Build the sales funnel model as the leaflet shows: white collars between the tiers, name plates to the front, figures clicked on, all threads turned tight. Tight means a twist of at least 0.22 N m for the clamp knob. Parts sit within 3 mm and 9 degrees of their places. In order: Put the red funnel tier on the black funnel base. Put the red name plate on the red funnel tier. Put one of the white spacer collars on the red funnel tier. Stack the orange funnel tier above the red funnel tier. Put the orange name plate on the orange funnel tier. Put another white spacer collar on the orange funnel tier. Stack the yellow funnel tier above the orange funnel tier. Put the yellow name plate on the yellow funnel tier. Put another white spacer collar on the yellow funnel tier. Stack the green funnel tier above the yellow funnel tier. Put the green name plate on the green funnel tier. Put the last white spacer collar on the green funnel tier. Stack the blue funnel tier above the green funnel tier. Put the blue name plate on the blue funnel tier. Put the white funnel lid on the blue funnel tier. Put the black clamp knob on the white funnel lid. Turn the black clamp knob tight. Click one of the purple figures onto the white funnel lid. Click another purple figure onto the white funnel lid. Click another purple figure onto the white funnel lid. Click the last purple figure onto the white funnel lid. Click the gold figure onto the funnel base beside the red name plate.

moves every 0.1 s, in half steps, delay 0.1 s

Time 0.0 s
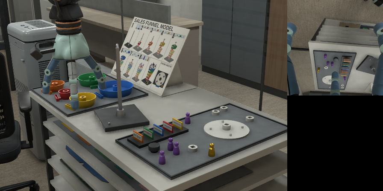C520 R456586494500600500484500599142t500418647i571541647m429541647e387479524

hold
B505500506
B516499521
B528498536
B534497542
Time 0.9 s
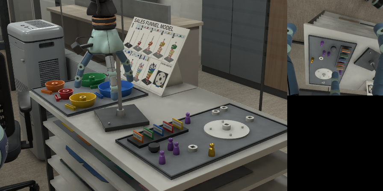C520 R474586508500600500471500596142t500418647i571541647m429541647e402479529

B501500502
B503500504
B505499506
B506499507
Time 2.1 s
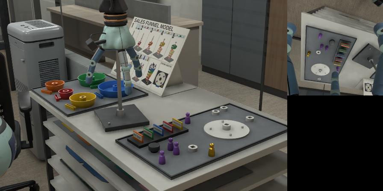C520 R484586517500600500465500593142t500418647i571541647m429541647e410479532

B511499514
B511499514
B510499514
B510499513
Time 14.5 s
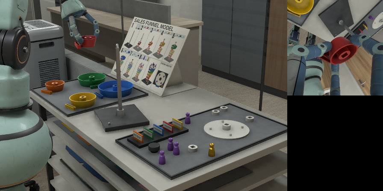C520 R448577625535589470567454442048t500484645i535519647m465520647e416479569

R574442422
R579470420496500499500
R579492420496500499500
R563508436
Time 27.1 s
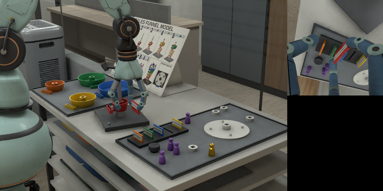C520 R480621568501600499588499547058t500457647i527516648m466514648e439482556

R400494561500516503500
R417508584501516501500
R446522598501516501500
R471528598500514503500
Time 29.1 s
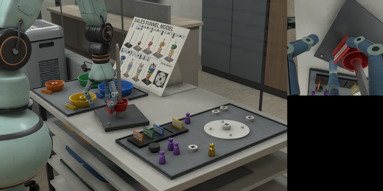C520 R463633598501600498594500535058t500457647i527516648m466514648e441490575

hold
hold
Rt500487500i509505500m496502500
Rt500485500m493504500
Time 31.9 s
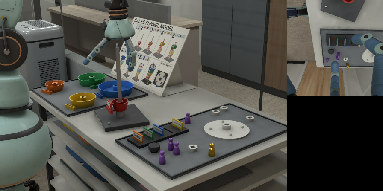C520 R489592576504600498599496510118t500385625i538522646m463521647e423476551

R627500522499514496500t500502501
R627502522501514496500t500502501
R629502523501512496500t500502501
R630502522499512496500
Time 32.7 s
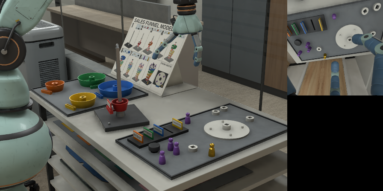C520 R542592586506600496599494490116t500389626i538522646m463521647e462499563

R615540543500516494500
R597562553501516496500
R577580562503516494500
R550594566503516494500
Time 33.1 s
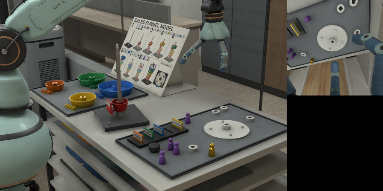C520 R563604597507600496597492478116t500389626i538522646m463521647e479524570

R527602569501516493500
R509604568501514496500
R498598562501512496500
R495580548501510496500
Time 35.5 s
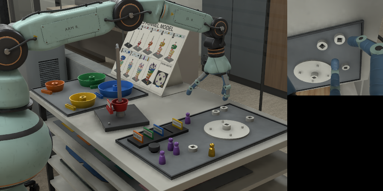C520 R568636615511599499599489496104t500389626i530517647m470517647e485554579

R501550501500498500500
R501544501
R500526500
hold
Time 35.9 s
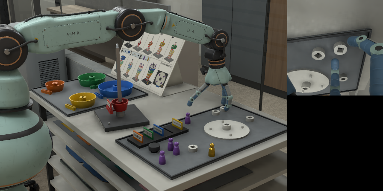C520 R568646615511599500599489499104t500389626i530517647m470517647e486561579

hold
Ri494497500m506497500
Ri496498502m504498502
Ri496498501m504498501
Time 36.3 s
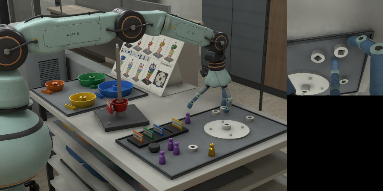C520 R568647615511599500599489498101t500389626i528516647m472516647e486561579

Ri496498501m504497501
Ri495497500m505497500
Ri495497500m506497500
Ri494497500m506497500
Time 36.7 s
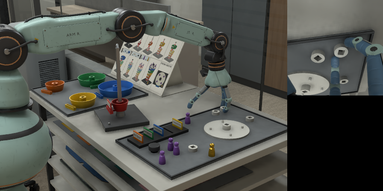C520 R568647615511599500599489498094t500389626i523513648m477513648e486561579

Ri494496499m506496499
Ri494496499m507496499
Ri493496499m508496498
Ri493498499
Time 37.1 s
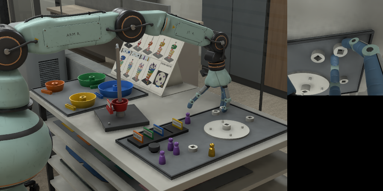C520 R568646615511599500599489498088t500389626i520510648m480510648e486561579

Rm507498498
R500498500m507499498
R500478500i493499498
R497452500500502500500
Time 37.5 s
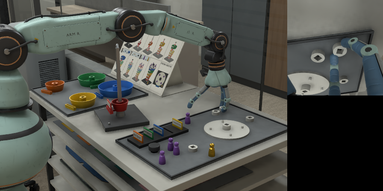C520 R568646615511599500599489498088t500389626i520510649m481509649e486559579

R483422497500510500500
R462406496501518501500
R438402492501530501500
R419410491501542504500
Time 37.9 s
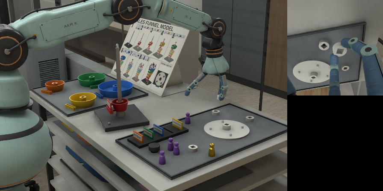C520 R563629614511599500599489489088t500389626i520510649m481509649e480535578

R411410491501546504500
R411412491500546503500
R412412489499546504500
R412412489499546504500
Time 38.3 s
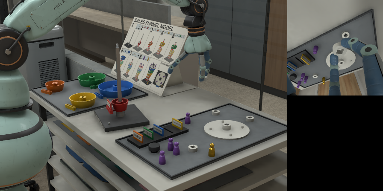C520 R544610612509600497590490456088t500389626i520510649m481509649e466510575

R412412489499546504500
R414412491500546503500
R414412491500546503500
R411412491497548503500
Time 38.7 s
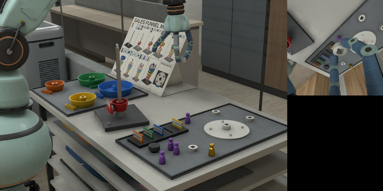C520 R525591609507600495570492429088t500389626i520510649m481509649e450493570

R408416491497548503500
R404422489499548501500
R395438487499550501500
R387456487496552501500
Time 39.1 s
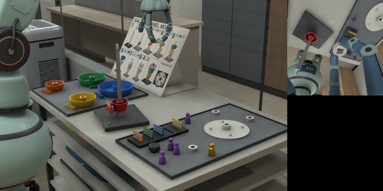C520 R505574607505600493541491409088t500389626i520510649m481509649e433481562

R388482488496550501500
R395500489497546500500
R419510491499534501500
R443510495499524501500
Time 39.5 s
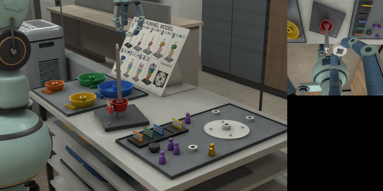C520 R482571604502599490507489401088t500389626i520510649m481509649e420476555

R470508499
R489504500500504503500
hold
hold
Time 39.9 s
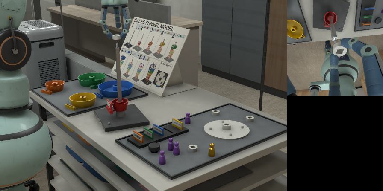C520 R476572603501599489500489401088t500389626i520510649m481509649e419476554

R501516507499498499500
R500532511497496497500
R499538510
R499532504
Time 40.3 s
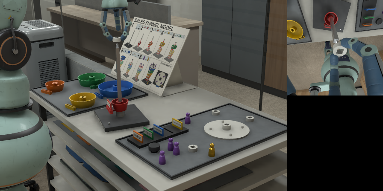C520 R476576605502599488501488401088t500389626i520510649m481509649e421476556

R500524500
R500516500
R500514500
R500512500
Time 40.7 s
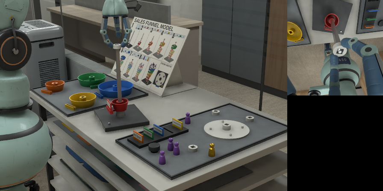C520 R476581605502599488501488401088t500389626i520510649m481509649e422477558

hold
R500502500
hold
hold
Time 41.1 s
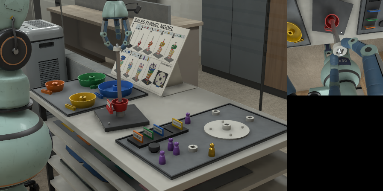C520 R476583605502599488501488401088t500389626i520510649m481509649e423477558

R500518503484500499500
R501538504467500499500
R501554507456500499500
R501562507456500499500
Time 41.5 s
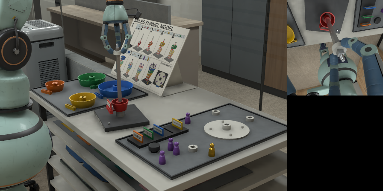C520 R476589605502595469501469405087t500388626i520509649m481508648e429482568

R499576504469500500500
R499586501484500499500
R500590500
R499592499
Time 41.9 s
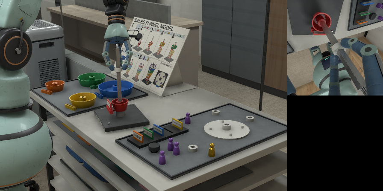C520 R476607605503589454501454411087t500388626i520509649m481508649e438492582

R500590497
R500586500
R500572500
R500556500
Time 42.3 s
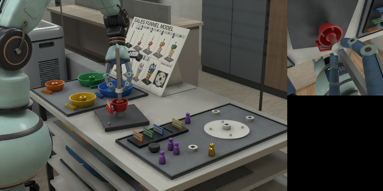C520 R476625605503589454501454411087t500388626i520509649m481508649e444501590

R500536500
R500524500
hold
hold
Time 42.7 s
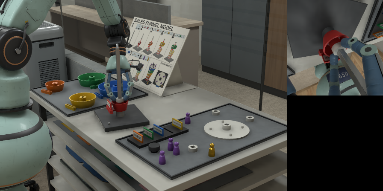C520 R476631605503589454501454411087t500388626i520509649m481508648e446504592

hold
R500502500i506503500m495503500
Ri504503499m496503499
Ri504503499m496503499
Ri505503499m495503499
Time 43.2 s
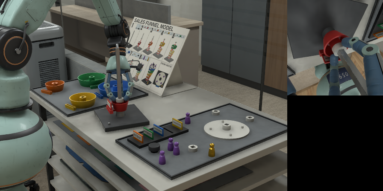C520 R476631605503589455501455411092t500388626i523511648m478510648e446504593

Ri505504500m495504500
Ri505504500m495504500
Ri503504499m496504500
Rm497503499
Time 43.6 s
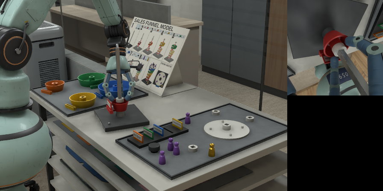C520 R476631605503589455501455411100t500388626i528515648m473514648e446504593

hold
hold
hold
hold
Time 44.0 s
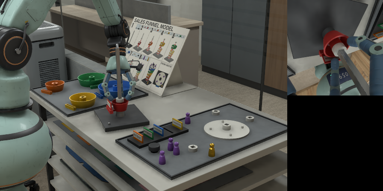C520 R476631605503589455501455411103t500388626i529517647m471517647e446504592

hold
R500476511t500506506i513508501m487508501
R497454531t500532518i526515500m474515500
R488446564501496501500t500544520
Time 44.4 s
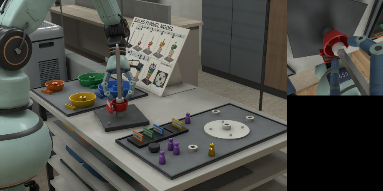C520 R476628607503589455500455411110t500391630i535520648m465520647e444502592

R472454591501490501500t500536513
R444470597503482503500t500521504
R414486593506474506500
R399494588507470507500t500504500m499501500
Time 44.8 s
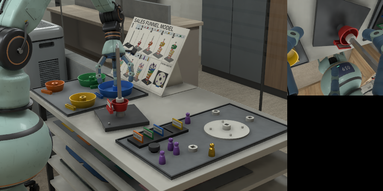C520 R467619626506590457510457410113t500433647i555531647m445531647e436501597

R400494587507470504500
R399494588507468504500
R400496587506468506500
R400498587504468504500
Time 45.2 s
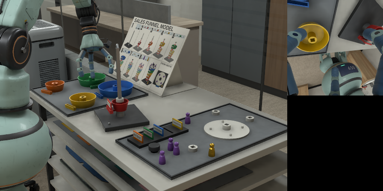C520 R445618645513592463533461414112t500436647i555532647m445532647e424503605

R399500588506468503500
R399506588506468503500
R402514586503468503500
R402526586503466503500
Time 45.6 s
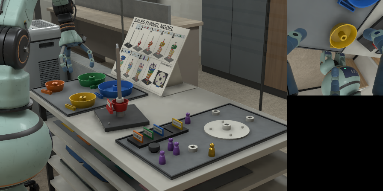C520 R424618664519593470553464423112t500436647i555532647m445532647e411510614

R403536584504466501500
R407544580503468500500
R420548573503470500500
R438544557503476500500
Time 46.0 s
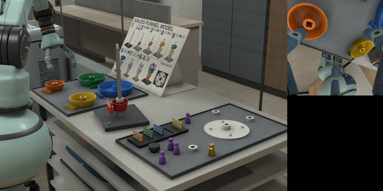C520 R403626682526594476570465438112t500436647i555532647m445532647e398525624

R458532537501484499500
R479518519
hold
R501500501
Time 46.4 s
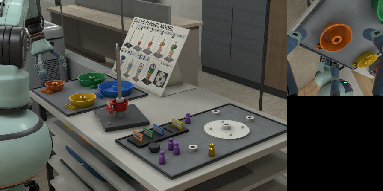C520 R395632689529593479576464445112t500436647i555532647m445532647e393533627

hold
Rt500510500i502501500m499501500
Rt500531500
Ri501501500
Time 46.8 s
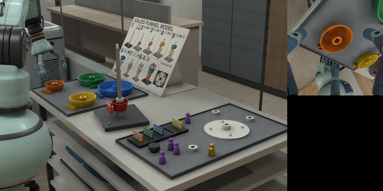C520 R395632689528594479576465445109t500441647i556532647m444532647e394532627

Rt500526500
Rt500514499
hold
hold
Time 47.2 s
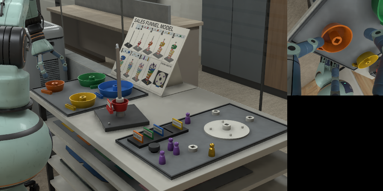C520 R396632689528594479576465445090t500472647i556533647m444533647e394532627

hold
hold
hold
R490518504501496501500
R483538509501492501500
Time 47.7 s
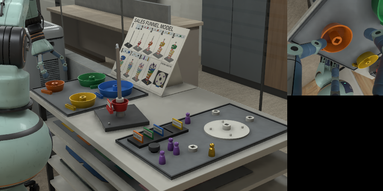C520 R395633689528594480577465446088t500474646i556533647m444533647e393533627

R487548507
R497548500
R507538496
R508524494
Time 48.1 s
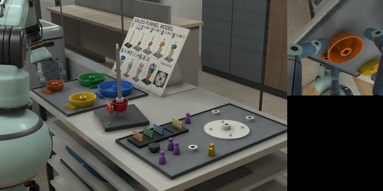C520 R394643689529594480578465448088t500474646i556533647m444533647e392539629

R506512497
hold
R501502499
hold
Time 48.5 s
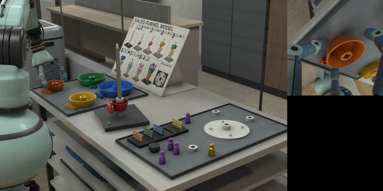C520 R395644689528594481578466448088t500474646i556533647m444533647e393539629

Rt500505500i493496500m507495500
Ri489494501m511493501
Ri489494501
Rt500502500i491495500m509495500
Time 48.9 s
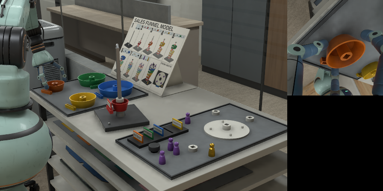C520 R395644689528594481578466448072t500478646i548528648m452527647e393539629

Ri494496499m506497499
Ri493496499m507497499
Rt500502500i492496499m509496499
Rt500503500i489495499m512496499
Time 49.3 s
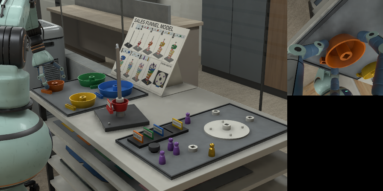C520 R395644689528594481578466448069t500478647i546526647m454526647e393539629

Rt500504500i487496499m513496499
Rm513497499
Rt500505498i486497499m514497499
hold
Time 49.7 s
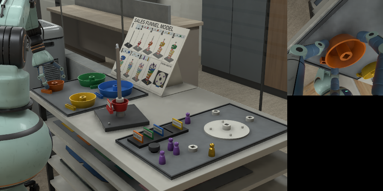C520 R395644689528594481578466448068t500479647i546526647m455526647e393539629

hold
R500474500
R503442497
R514414483501504499500
R527398467500510500500
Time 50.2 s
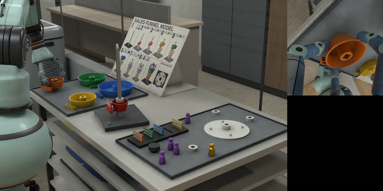C520 R395637688528594481578466447068t500479647i546526647m455526647e394531626

R544394450501514501500
R556398437501518501500
R562404429501520501500
R565410423500520500500
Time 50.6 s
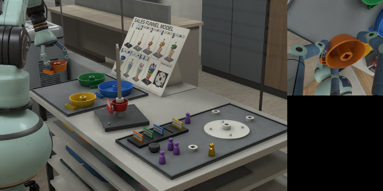C520 R405615677526595480572468439068t500479647i546526647m455526647e402509613

R570418417499520501500
R574426416499520501500
R577432413499520501500
R577434410500520500500
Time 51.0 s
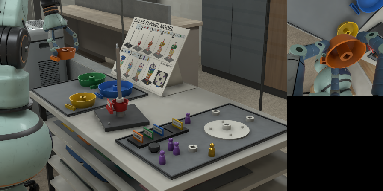C520 R420598659521595478563469429068t500479647i546526647m455526647e411492596

R576436412500518500500
R577434410497518500500
R577436410497520500500
R577440410499520499500
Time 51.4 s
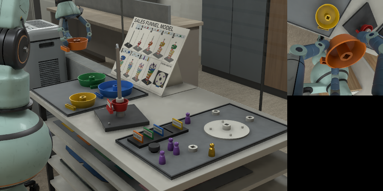C520 R436584640517595476553470420068t500479647i546526647m455526647e417482577

R580446408499520499500
R583454405497520500500
R583468408497518500500
R577480413497518500500
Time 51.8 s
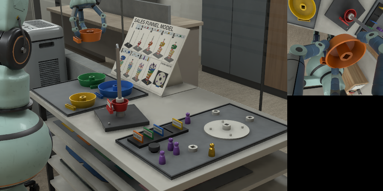C520 R453573620513596473541470414068t500479647i546526647m455526647e418477561

R562490429499514499500
R544496450497510497500
R522498474
hold
